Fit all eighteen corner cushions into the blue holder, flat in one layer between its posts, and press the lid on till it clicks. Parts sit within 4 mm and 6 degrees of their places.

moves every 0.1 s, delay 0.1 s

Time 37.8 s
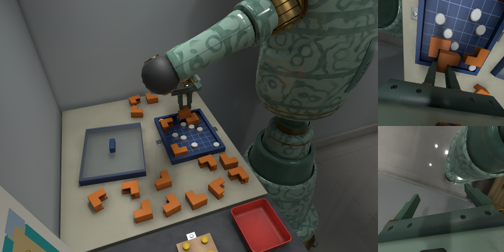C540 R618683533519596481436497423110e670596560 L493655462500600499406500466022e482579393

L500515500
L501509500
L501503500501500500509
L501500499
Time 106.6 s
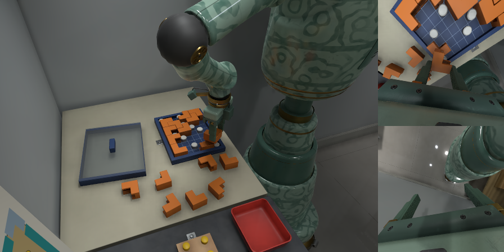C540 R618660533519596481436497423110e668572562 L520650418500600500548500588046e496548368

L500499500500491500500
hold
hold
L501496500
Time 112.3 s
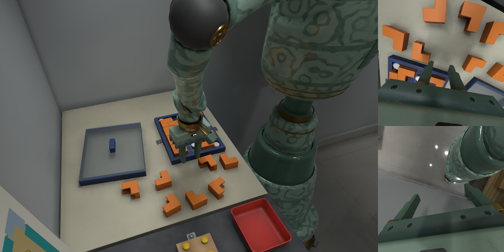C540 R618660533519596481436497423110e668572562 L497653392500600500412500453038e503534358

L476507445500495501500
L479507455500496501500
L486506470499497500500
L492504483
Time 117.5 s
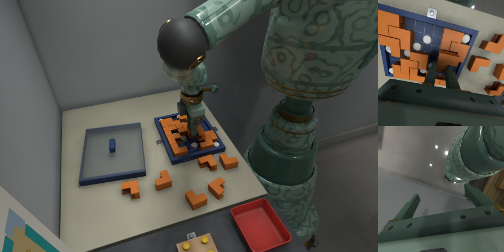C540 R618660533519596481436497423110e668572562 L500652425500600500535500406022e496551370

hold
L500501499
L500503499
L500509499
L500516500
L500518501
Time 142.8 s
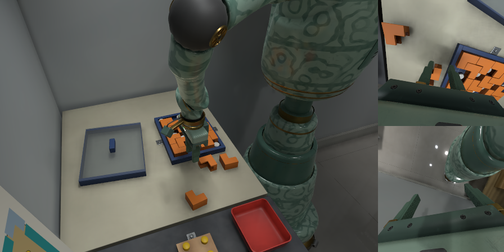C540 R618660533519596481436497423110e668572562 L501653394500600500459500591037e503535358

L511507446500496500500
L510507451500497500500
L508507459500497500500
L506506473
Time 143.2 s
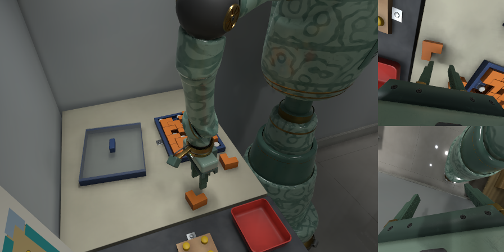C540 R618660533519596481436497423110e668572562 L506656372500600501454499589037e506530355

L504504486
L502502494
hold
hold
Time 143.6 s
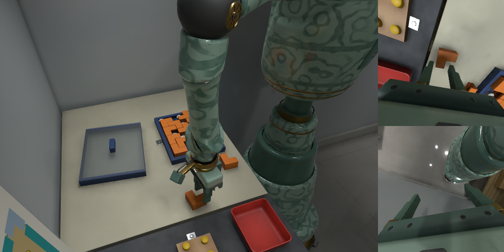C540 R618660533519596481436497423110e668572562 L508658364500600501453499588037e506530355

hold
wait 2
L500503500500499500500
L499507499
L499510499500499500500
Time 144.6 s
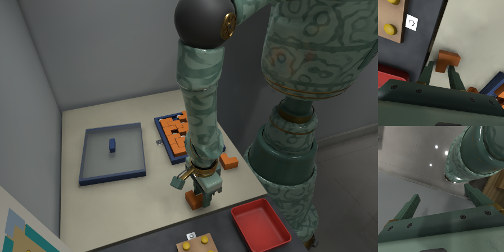C540 R618660533519596481436497423110e668572562 L507662364500600501452499587037e505535356

L500500499500500500483
hold
hold
hold
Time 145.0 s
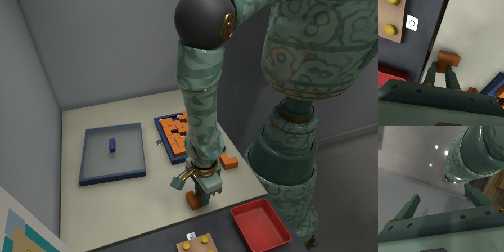C540 R618660533519596481436497423110e668572562 L507662364500600501452499587022e505535356

hold
L500499501500500500497
hold
L500500500
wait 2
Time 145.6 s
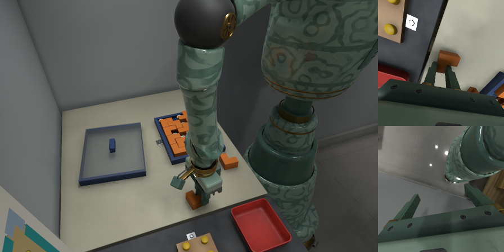C540 R618660533519596481436497423110e668572562 L507662364500600501452499587022e505535356

L500479500
L499462501
L499467508500501500500
L500484518500502500500
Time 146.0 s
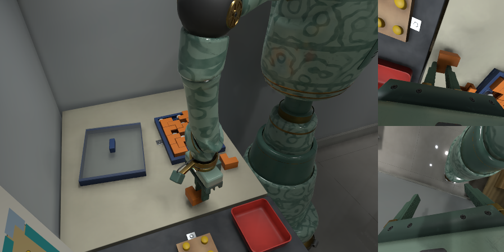C540 R618660533519596481436497423110e668572562 L507655364500600501451499587022e507527354

L498493533500503500500
L497495545500504500500
L498496554500505500500
L498498557500505500500
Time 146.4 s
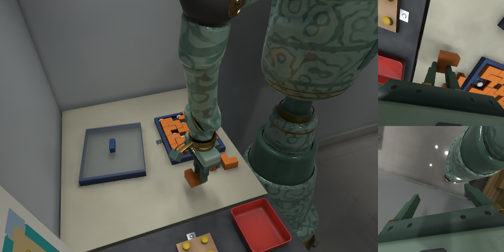C540 R618660533519596481436497423110e668572562 L506650376500600500455500589022e507525354

L498500558500505500500
L498502557501505500500
L498504550501504500500
L498505542500503500500
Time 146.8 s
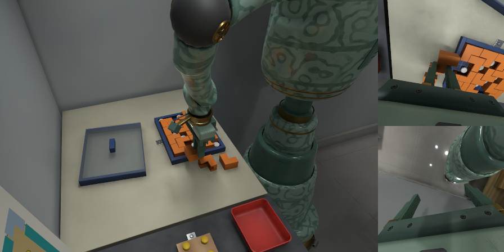C540 R618660533519596481436497423110e668572562 L505650400500600500462500592022e503536358

L499505528500502500500e490519515
L499503516e493509510
L499501506e498504504
hold
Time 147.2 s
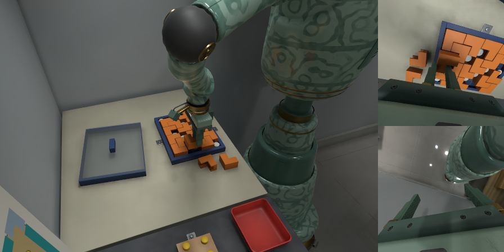C540 R618660533519596481436497423110e668572562 L504652413500600501465499594022e499544363

L500500500
hold
L500500500500501500500
hold
hold
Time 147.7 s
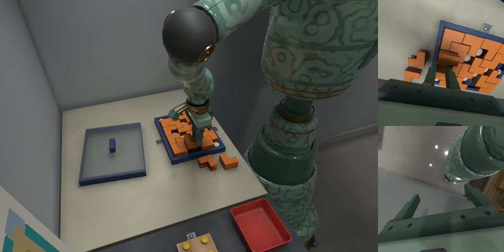C540 R618660533519596481436497423110e668572562 L504652414500600501465499594022e499544363

L501501500
L501504501
L501510501
L500516500
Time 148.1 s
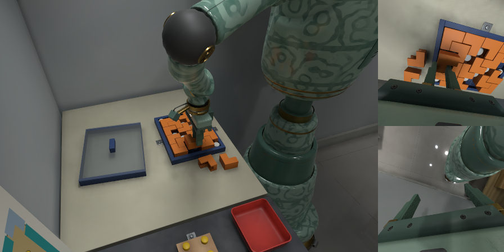C540 R618660533519596481436497423110e668572562 L505653414500600501465499594022e499545364

L500517499
L500515499
L500509500
L500504500500500500508
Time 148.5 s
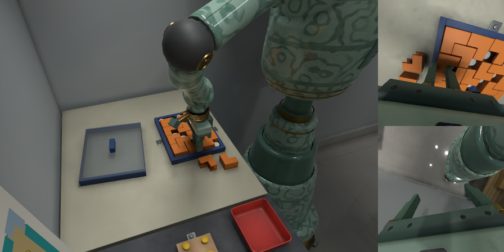C540 R618660533519596481436497423110e668572562 L505660414500600501465500594022e499550366

hold
hold
hold
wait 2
L500484500
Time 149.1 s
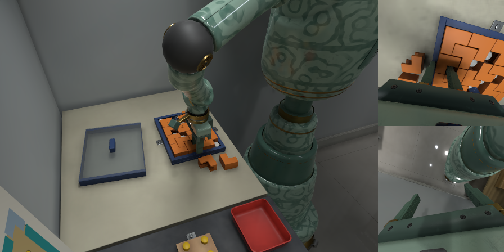C540 R618660533519596481436497423110e668572562 L505661414500600501465500594030e499551366

L501471500500500500532
L507476496
L515489491500501500500
L529499483500502500500
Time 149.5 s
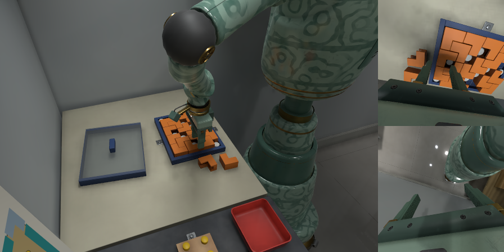C540 R618660533519596481436497423110e668572562 L505653414500600501465499594044e499545363

L540505477500502500500
L542509476500502500500
L536511479500502500500
L525510486500502500500
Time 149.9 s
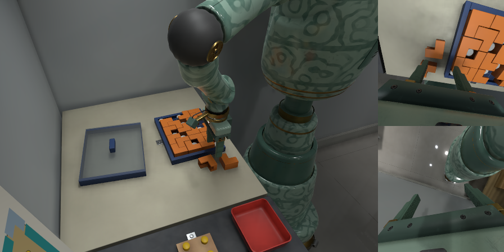C540 R618660533519596481436497423110e668572562 L520654405500600501468499595062e502544361

L514508492
L506504497
hold
hold
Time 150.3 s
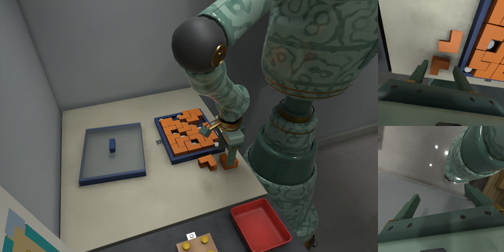C540 R618660533519596481436497423110e668572562 L527658401500600501470499595062e503547361

L500500500
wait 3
L500504499
L500508499500499500500
L500511499
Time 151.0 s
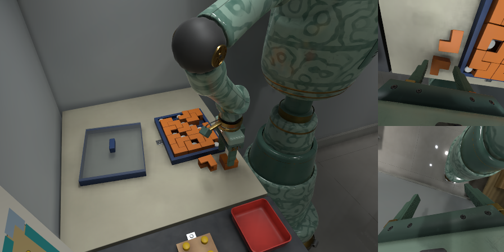C540 R618660533519596481436497423110e668572562 L527658401500600501470499595062e503548361

L500511500
L500507500
hold
hold
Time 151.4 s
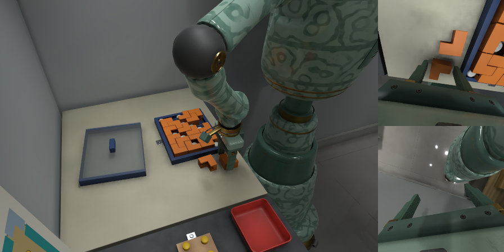C540 R618660533519596481436497423110e668572562 L527662401500600501469499595062e503551362

L501500500500500500481
hold
L500500500
hold
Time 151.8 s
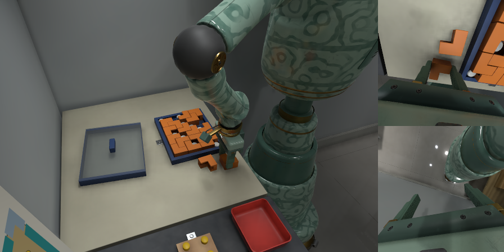C540 R618660533519596481436497423110e668572562 L527662401500600501469499595045e503551362

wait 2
L500479500
L499462500
L498468505500496500500
L496485511500489500500
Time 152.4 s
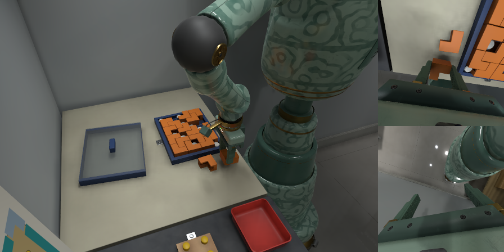C540 R618660533519596481436497423110e668572562 L527655401500600501469499595045e503545360

L492494521500479500500
L488496529500471499500
L486496534500467499500
L486497535499465500500
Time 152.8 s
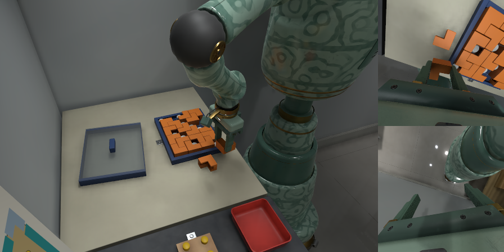C540 R618660533519596481436497423110e668572562 L524650409500600501444499583045e502545361

L486498536499464500500e490519518
L485499536500464500500
L485499536500464500500
L486501536500464500500
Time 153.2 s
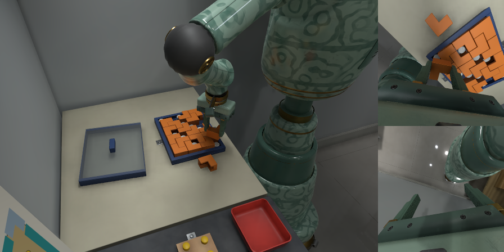C540 R618660533519596481436497423110e668572562 L518649424500600500411500545045e499553367

L485502536500464500500
L485503535500465500500
L487503531500469500500
L489503526500474500500
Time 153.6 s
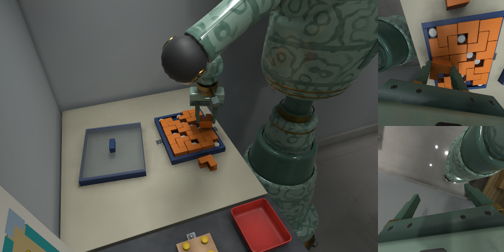C540 R618660533519596481436497423110e668572562 L512650437500600500400500500045e496562376

L493503517500482500500
L496503510500490500500
L499501504500496501500
hold
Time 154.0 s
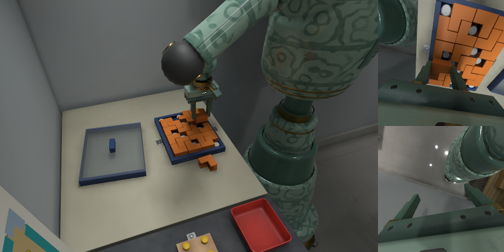C540 R618660533519596481436497423110e668572562 L508652447500600500406500467045e496566382

hold
L500500500
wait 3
L500501500
L500504500
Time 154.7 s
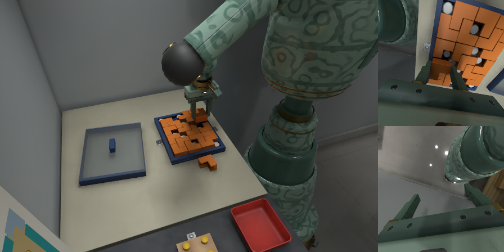C540 R618660533519596481436497423110e668572562 L508652447499600500406499466045e496567382

L500511500
L500516500
L501518500
L501515500
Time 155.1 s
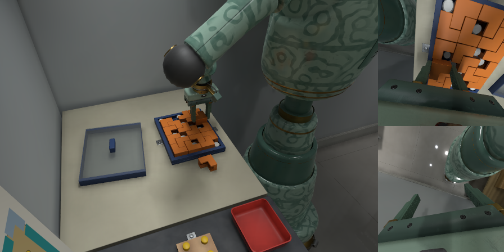C540 R618660533519596481436497423110e668572562 L508655447499600500406499466045e496569383

L500509500500499500500
L500504500500499500509
hold
hold
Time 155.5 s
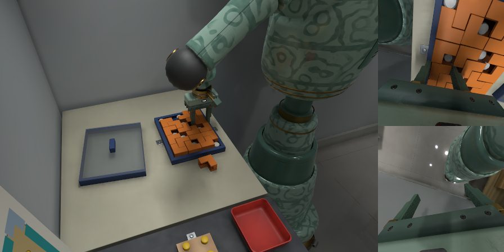C540 R618660533519596481436497423110e668572562 L508660448499600500406499465054e497571385

hold
L500484500
L500472499500500500507
L501476493
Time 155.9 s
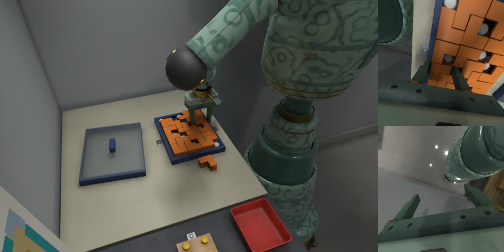C540 R618660533519596481436497423110e668572562 L508658447499600500406499465054e497570384

L501489484
L502496470
L503499458500499500500
L504501450
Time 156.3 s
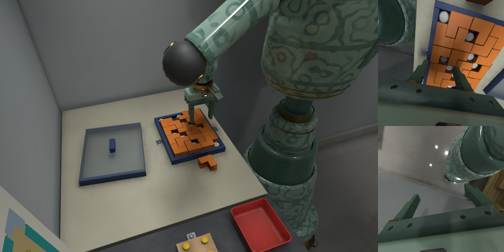C540 R618660533519596481436497423110e668572562 L509652441499600500406499465061e497564377

L504503447500498500500
L504506446
L504508448500499499500
L503508454500499500500
